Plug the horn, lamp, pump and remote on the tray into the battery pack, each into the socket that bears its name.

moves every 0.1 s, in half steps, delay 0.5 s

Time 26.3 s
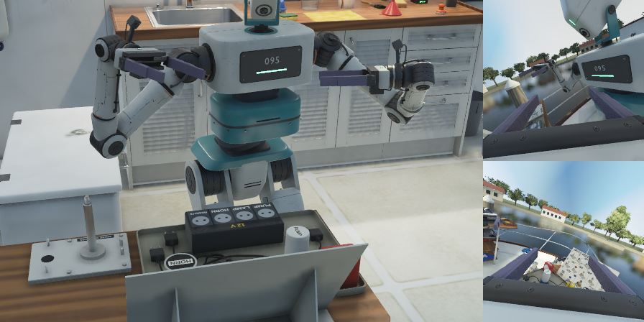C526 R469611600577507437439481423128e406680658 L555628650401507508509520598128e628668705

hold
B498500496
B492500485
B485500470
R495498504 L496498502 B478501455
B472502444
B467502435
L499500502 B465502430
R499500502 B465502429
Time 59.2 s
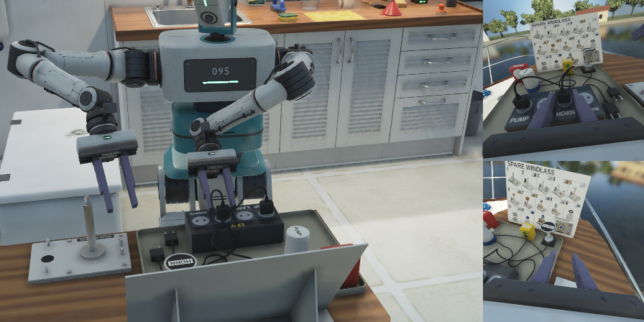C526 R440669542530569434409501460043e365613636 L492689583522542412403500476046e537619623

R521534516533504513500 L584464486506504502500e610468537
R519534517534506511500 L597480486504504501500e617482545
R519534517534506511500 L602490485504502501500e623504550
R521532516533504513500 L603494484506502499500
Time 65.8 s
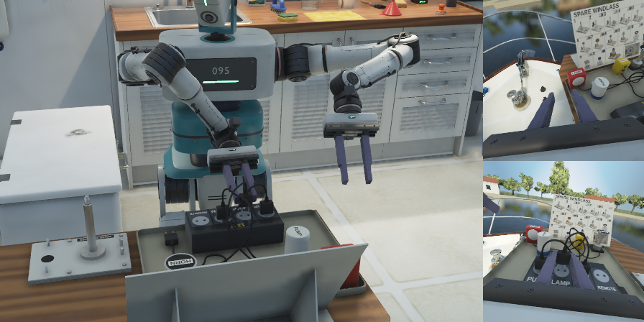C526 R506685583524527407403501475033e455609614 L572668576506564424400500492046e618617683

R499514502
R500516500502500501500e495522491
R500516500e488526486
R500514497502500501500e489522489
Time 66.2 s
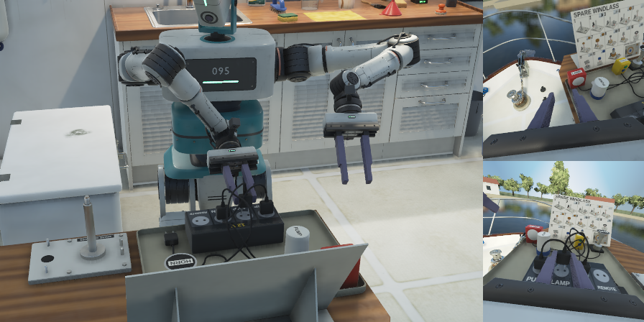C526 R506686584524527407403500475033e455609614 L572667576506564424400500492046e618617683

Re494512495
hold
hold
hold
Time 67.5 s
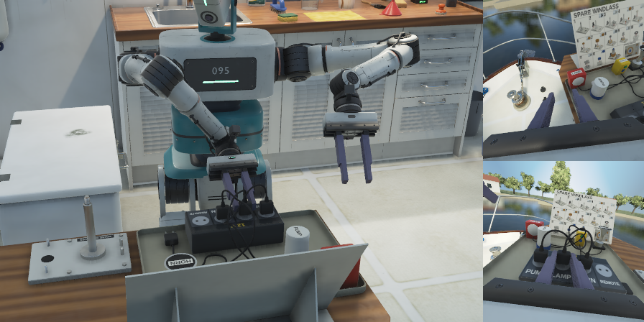C526 R506692584525528407403499474033e454617611 L572667576506564423400500492046e618617683

hold
R500522497505500504500
R500508500502500501500
R500500500500500500500
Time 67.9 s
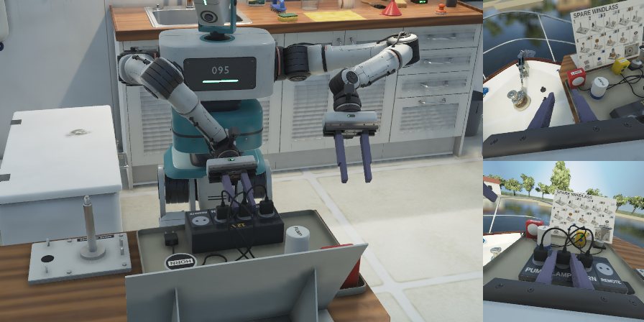C526 R506692584525527407403500474033e454618611 L572667576506564423400500492046e618617683

R502496501
R502496501499500502500
hold
hold
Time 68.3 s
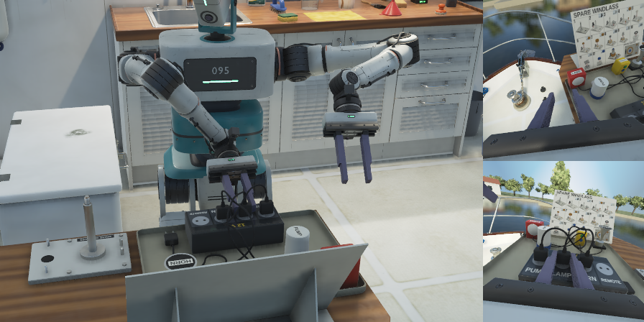C526 R506692584524527407403500475033e454618611 L572668576506564424400500492046e618617683

R502496501498500499513
hold
hold
hold
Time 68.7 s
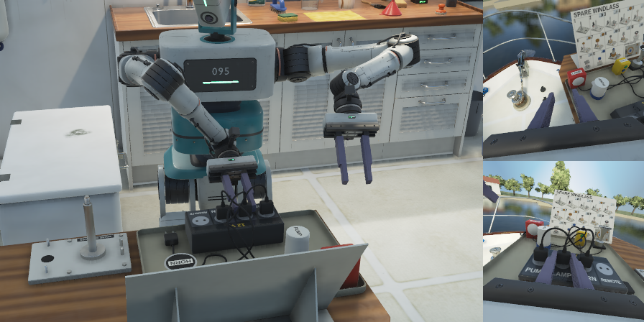C526 R506692584524527407403499475033e455618612 L572667575506564424400500492046e618617683

hold
hold
R497502500
hold
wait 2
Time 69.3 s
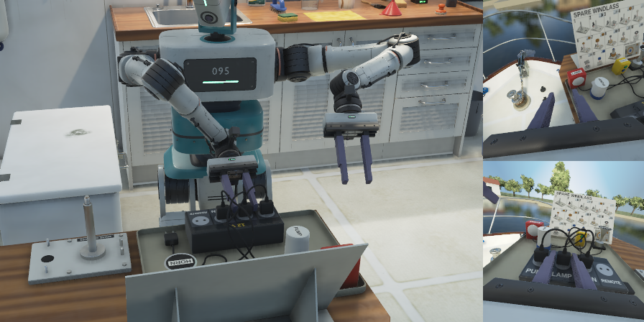C526 R506691584524526407403500475046e455618612 L572667576506564424400500492046e618617683

R498496509503500502500
R495492519508500503500e496480502
R490484530516500505500
R486478532524502506500
R483476522529502508500
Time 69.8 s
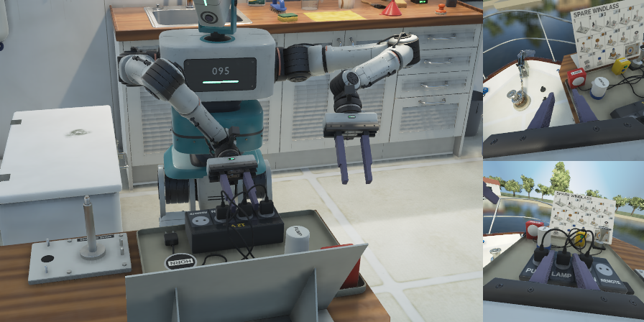C526 R506691584524526407403500475046e455618612 L572668576506564424400500492046e618617683

R481474511532500507500
R479472504534500508500
R477474500535500510500e414450507
R471482495535500510500
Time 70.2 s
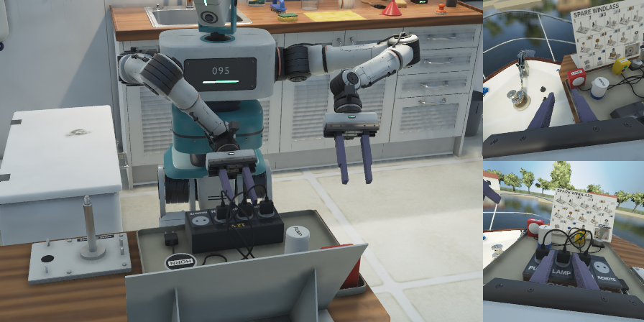C526 R505689589523535409403499475046e450611611 L572668576506564424400500492046e618617683

R462488491537500508500
R451496485537500508500
R443504482535500510500
R439508481537500511500
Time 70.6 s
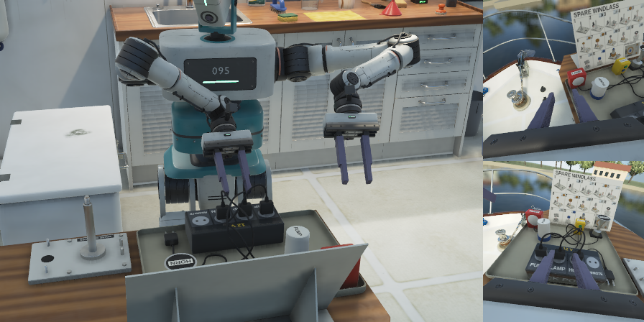C526 R500682591519560423403499475046e433600611 L572668576506564424400500493046e618617683

R436506481537500511500
R436504481537500508500e441510515
R439506481537500508500
R446510481535500510500
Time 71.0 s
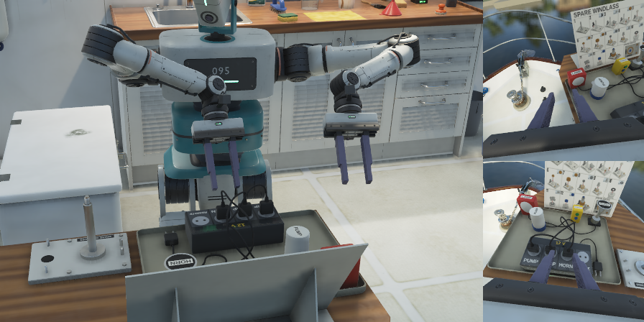C526 R489681588514580442403499475046e412597613 L572667576505564424400500493046e618617683

R455518480537500511500
R464524477537500511500
R472528474535500510500
R475530473534500511500
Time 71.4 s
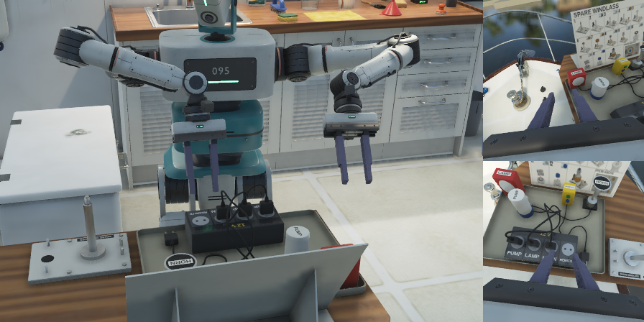C526 R476682584509594467403500475046e398600616 L572667576506564424400500493046e618617683

R475530470534500511500
R476528472533500510500
R477524474531500509500
R482518481524500506500
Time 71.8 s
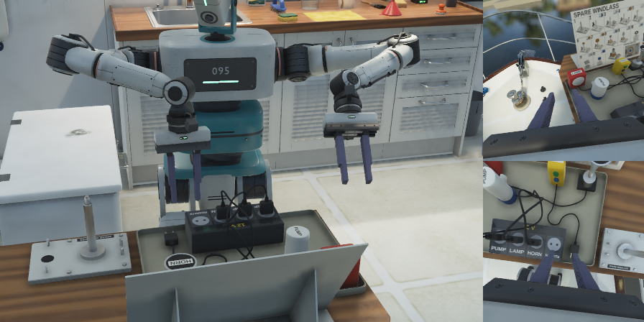C526 R468687579502600494403500475046e399607613 L572668576506564424400500492046e618617683

R490510487515502504500
R495504494
hold
hold
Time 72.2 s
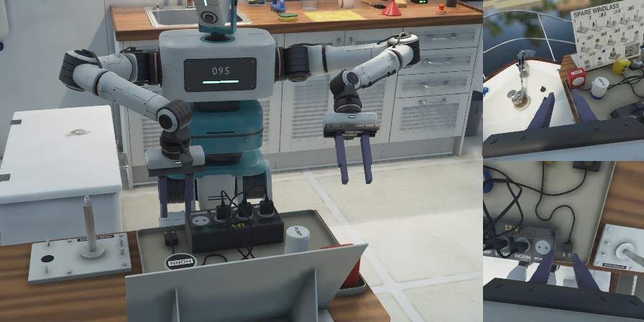C526 R463692574495598517403500475046e409615607 L572668576506564424400500492046e618617683

hold
hold
R500510500506500502500
R500520500512500504497
